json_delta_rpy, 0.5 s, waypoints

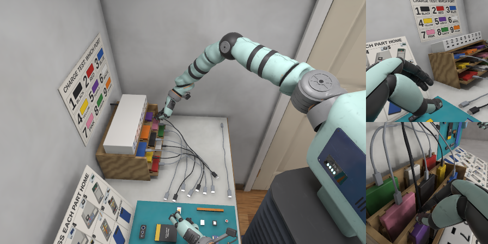R 472 -580 138, 68 -30 -67, 24 95 -17, 0, tips 13 33 104, 14 48 106, 5 37 55. L 449 -99 142, 3 -72 -69, -78 42 -47, 26, tips 13 -20 104, 18 -58 105, 4 -58 105. Base. Camera 509 192 875, -14 -69 -71, -98 19 0

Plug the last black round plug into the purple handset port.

{"right": {"position": {"x": 5.3, "y": -1.4, "z": -0.1}, "rotation": {"roll": -5.4, "pitch": 1.8, "yaw": 0.2}, "grip": 0.01, "thumb": {"thumb_x": 1.8, "thumb_y": 23.7, "thumb_z": -11.6}, "index": {"index_x": 4.6, "index_y": -25.8, "index_z": -12.9}, "middle": {"middle_x": 0.0, "middle_y": 0.0, "middle_z": -1.5}}, "left": {"position": {"x": 0.1, "y": -0.1, "z": -0.1}, "thumb": {"thumb_x": 0.1, "thumb_y": 0.3, "thumb_z": 0.1}, "index": {"index_x": 0.0, "index_y": -0.2, "index_z": 0.0}, "middle": {"middle_x": 0.0, "middle_y": -0.2, "middle_z": 0.1}}, "base": {"forward": 0.0, "left": 0.2, "turn_left": 0.0}}
